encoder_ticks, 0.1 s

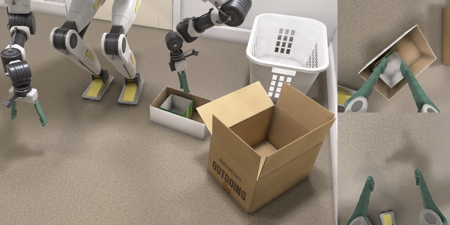R joints 44 7 -19 97 -26 -93 46, 499 -208 192, 0 -12 -99, 0 -99 12, 124. L joints 56 57 -121 113 43 -66 6, 124 411 171, 5 24 -97, 89 42 15, 40. Torso joints 13. Camera 1455 588 1176, -74 -14 -66, -19 98 0
2544,2126,1828,3146,1753,989,2568,124,2682,2700,676,3338,2542,1292,2118,40,13

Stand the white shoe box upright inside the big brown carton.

2544,2127,1828,3146,1753,990,2568,124,2662,2698,636,3317,2698,1334,1922,40,13
